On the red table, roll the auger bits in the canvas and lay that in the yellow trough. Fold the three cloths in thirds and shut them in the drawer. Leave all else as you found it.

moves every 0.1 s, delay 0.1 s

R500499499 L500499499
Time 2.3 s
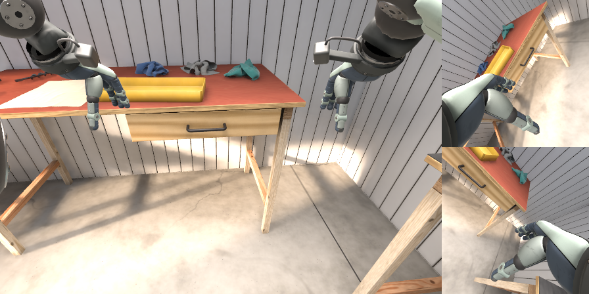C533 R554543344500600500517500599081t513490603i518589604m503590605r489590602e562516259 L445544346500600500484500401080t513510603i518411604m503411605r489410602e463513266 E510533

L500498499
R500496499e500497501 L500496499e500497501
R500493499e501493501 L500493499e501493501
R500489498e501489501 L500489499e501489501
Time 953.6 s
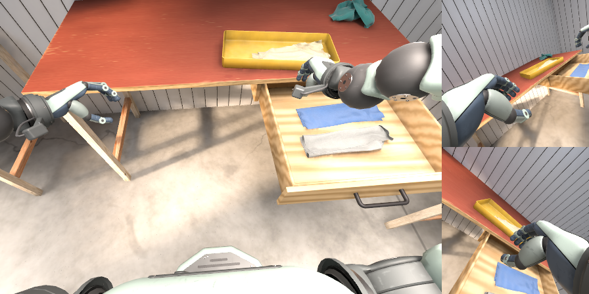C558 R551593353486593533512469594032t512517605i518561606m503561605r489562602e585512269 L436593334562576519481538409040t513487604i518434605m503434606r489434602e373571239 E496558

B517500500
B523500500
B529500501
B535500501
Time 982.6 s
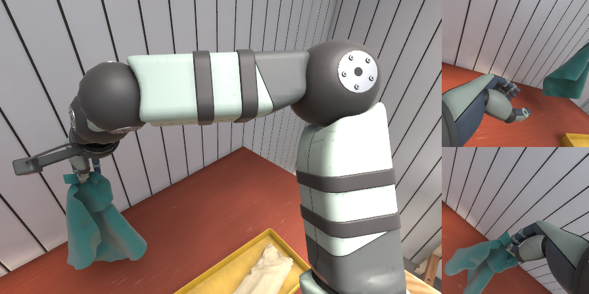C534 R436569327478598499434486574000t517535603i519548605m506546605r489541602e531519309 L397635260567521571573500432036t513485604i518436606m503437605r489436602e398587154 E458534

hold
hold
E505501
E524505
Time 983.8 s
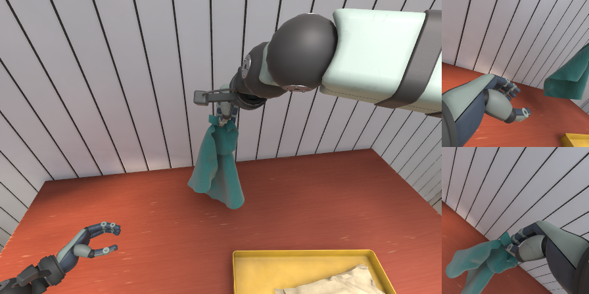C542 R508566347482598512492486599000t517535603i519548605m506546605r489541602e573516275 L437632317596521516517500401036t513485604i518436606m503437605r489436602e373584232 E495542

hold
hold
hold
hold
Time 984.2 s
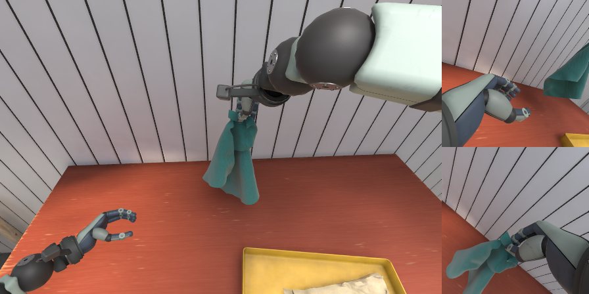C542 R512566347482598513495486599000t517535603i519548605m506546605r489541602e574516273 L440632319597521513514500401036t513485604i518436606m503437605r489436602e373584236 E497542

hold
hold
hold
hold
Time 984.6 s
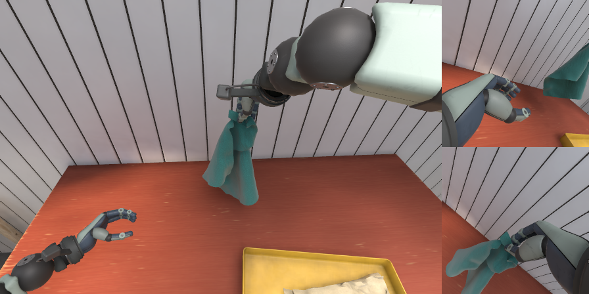C542 R512566347482598513495486599000t517535603i519548605m506546605r489541602e574516273 L440632319597521513514500401036t513485604i518436606m503437605r489436602e373584236 E497542

hold
hold
hold
hold
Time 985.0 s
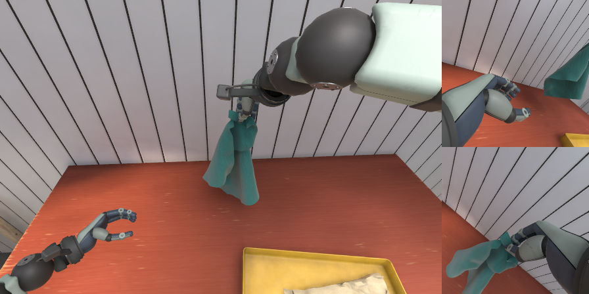C542 R512566347482598513495486599000t517535603i519548605m506546605r489541602e574516273 L440632319597521513514500401036t513485604i518436606m503437605r489436602e373584236 E497542

hold
hold
hold
hold
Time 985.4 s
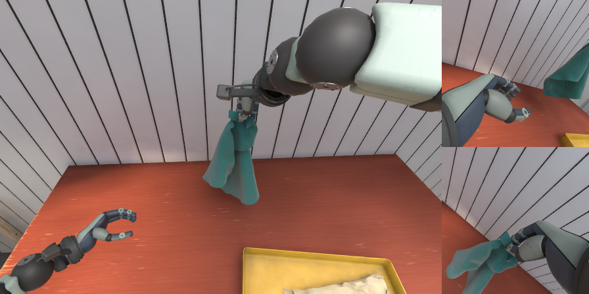C542 R512566347482598513495486599000t517535603i519548605m506546605r489541602e574516273 L440632319597521513514500401036t513485604i518436606m503437605r489436602e373584236 E497542

hold
hold
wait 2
R501499499500497500500
R501499499500494500500
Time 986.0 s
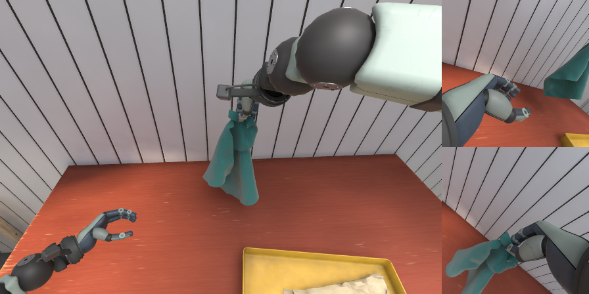C542 R512566347482598513495486599000t517535603i519548605m506546605r489541602e575517273 L440632319597521513514500401036t513485604i518436606m503437605r489436602e373584236 E497542

R502499499500492501500
R502499499500490501500
R502499499500489500500
R502498500500489500500
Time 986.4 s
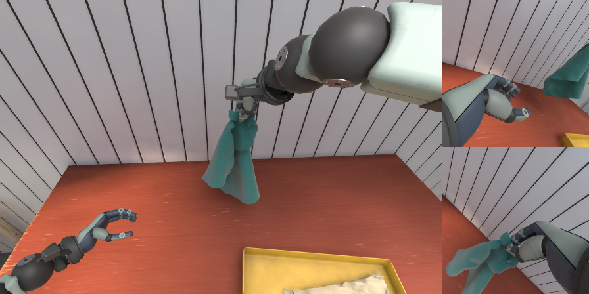C542 R512566347480597510482486597000t517535603i519548605m506546605r489541602e579519273 L440632319597521513514500401036t513485604i518436606m503437605r489436602e373584236 E497542

R501498500500489500500
R501498499500489500500
R501499499500488500500
R502499499500488500500e509509507
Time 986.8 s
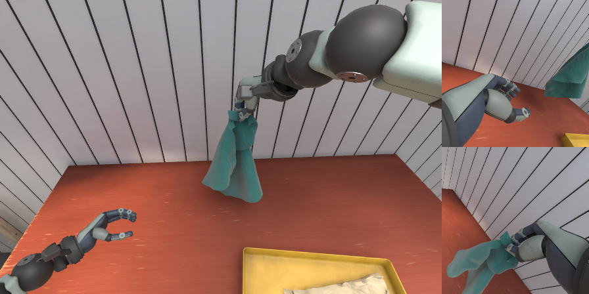C542 R512565347479598507467486593000t518535603i519548605m506546605r489541602e582521274 L440632319597521513514500401036t513485604i518436606m503437605r489436602e373584236 E497542

R502499499500489501500
R502498499500489501500
R502498500500489500500
R501498499500489500500
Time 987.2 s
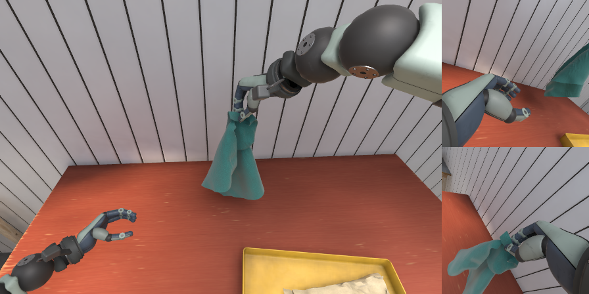C542 R512565347478597503452486587000t518535603i518548605m506545605r489541602e585524276 L440632319597521513514500401036t513485604i518436606m503437605r489436602e373584236 E497542

R501499499500489500500
R501499499500489500500
R502499500500489500500
R501498500500489501500
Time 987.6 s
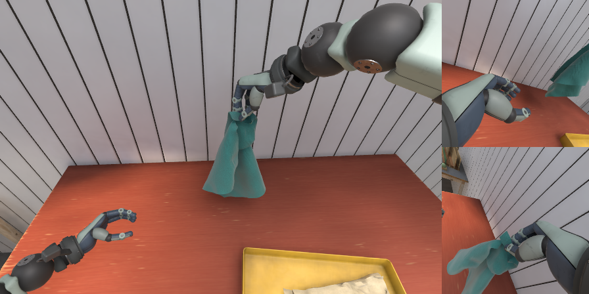C542 R512565347478598500439486578000t518535603i518548605m506545605r489541602e586526278 L440632319597521513514500401036t513485604i518436606m503437605r489436602e373584236 E497542

R501498499500489501500
R501498499500488500500
R501499499500488500500
R501499499500489500500
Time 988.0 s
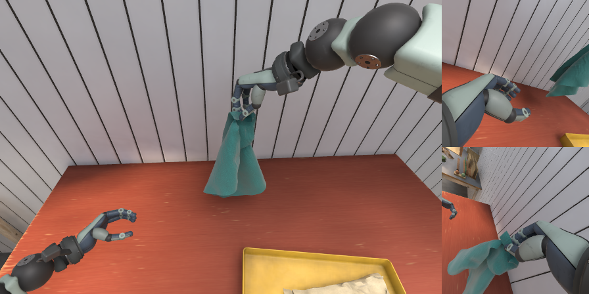C542 R512564347478597496427486567000t518535603i518548605m506545605r489541602e586527280 L440632319597521513514500401036t513485604i518436606m503437605r489436602e373584236 E497542

R501499499500490500500
R501499499500491500500
R501499499500493500500
R501499499500495500500
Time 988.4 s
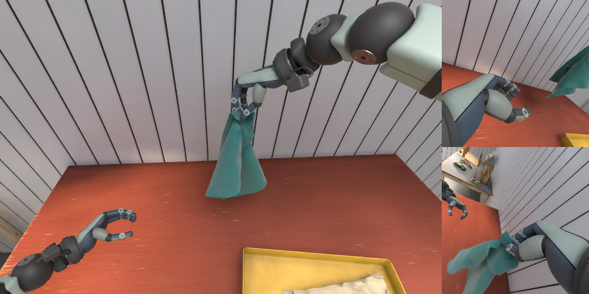C542 R512564347479597493418486556000t518535603i518548605m506545604r489541602e585528281 L440632319597521513514500401036t513485604i518436606m503437605r489436602e373584236 E497542

R501499499500497500500
hold
hold
hold
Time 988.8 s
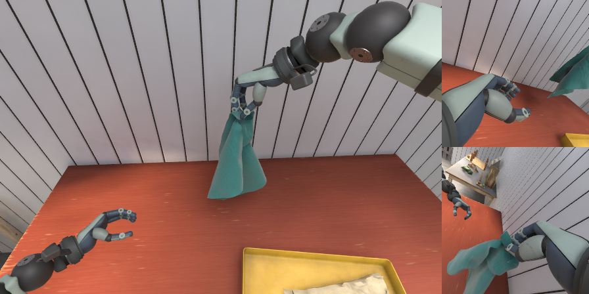C542 R512564348479597492416486553000t518535603i518548605m506545604r489541602e584528282 L440632319597521513514500401036t513485604i518436606m503437605r489436602e373584236 E497542

hold
hold
hold
hold
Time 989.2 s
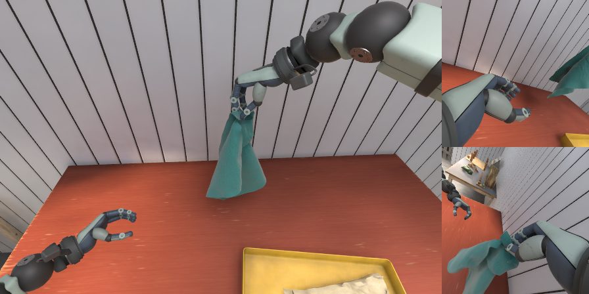C542 R512564348479597492416486553000t518535603i518548605m506545604r489541602e584528282 L440632319597521513514500401036t513485604i518436606m503437605r489436602e373584236 E497542

hold
R502499498500498500500 L505497504
R502500498500497500500 L510495510500500499500
R501500499500496500500 L516493517500501498500
